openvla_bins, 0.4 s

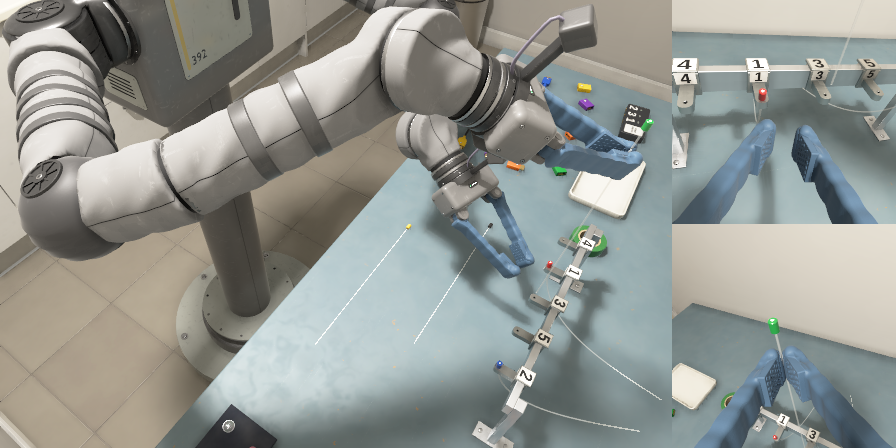R 289 -66 496, 90 30 31, -4 77 -63, 0. L 282 62 761, 54 83 -11, -80 47 -38, 16. Camera 750, 0 -63 -78

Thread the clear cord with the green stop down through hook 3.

128 133 134 128 128 128 0 128 128 128 128 128 128 34
